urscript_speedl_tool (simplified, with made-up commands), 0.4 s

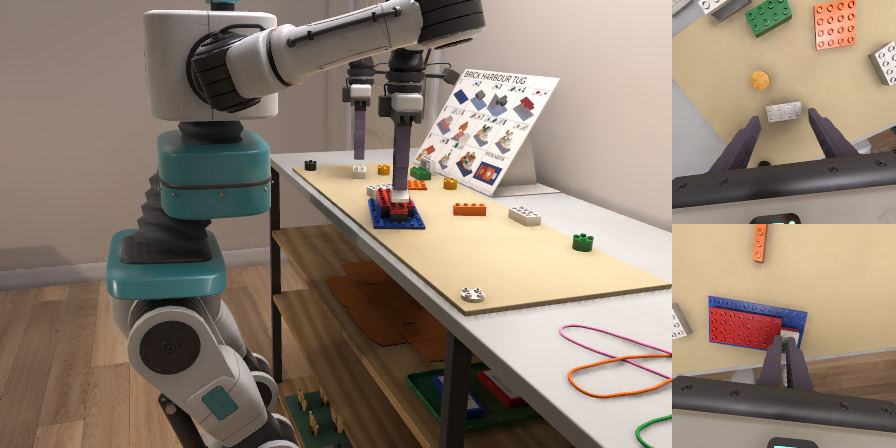R 122 256 1109, 0 100 0, 2 0 -100, 8. L 63 272 1516, 0 100 0, -6 0 -100, 77. Base. Camera 1204, 0 29 96, 100 -1 0

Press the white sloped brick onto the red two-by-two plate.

right: speedl(in_tool([-0.003, -0.002, 0.002, -0.01, 0.01, 0.05]), a=5)
right: rq_move(255)
left: speedl(in_tool([0.000, 0.000, 0.000, 0.00, 0.00, 0.00]), a=5)
left: rq_move(101)
set_base([0.000, 0.000, 0.000])
